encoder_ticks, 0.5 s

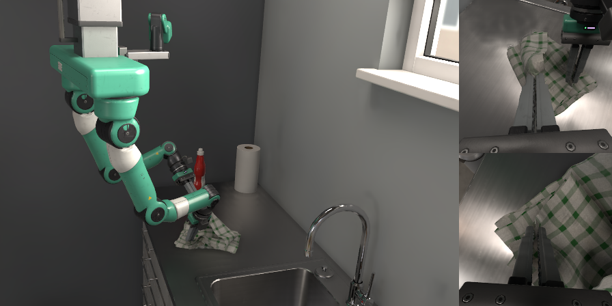R joints -9 14 81 -154 95 -86, 324 -38 20, -7 43 -90, 99 14 -1, 6. L joints -2 13 99 -139 90 -61, 391 27 131, 25 -67 -70, -94 -33 -2, 2. Torso joints 449. Base. Camera -408 -1464 927, 50 80 -33, 86 -51 6
1942,2211,2972,297,3126,1066,6,2029,2193,3172,471,3075,1350,2,449,0,0,2048

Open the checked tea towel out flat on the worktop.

1941,2211,2968,296,3123,1065,1,2029,2193,3173,471,3075,1352,0,448,0,0,2048
